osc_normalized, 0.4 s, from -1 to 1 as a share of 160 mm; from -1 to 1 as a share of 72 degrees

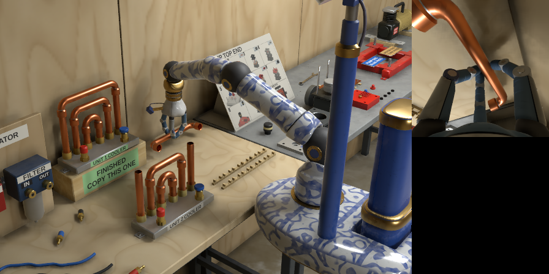R 686 -32 38, 2 1 -100, 51 -86 1, 12, tips 0 -7 145, 25 15 146, -5 2 145. Base. Camera -665 1375 1053, 57 -67 -47, -76 -65 0

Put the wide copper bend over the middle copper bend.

[-0.233, 0.213, 0.313, 0.027, -0.232, 0.064, 1.00, 0.000, 0.000, 0.000, 0.000, 0.000, 0.000, 0.000, 0.000, 0.000, 0.000, 0.000, 0.000]
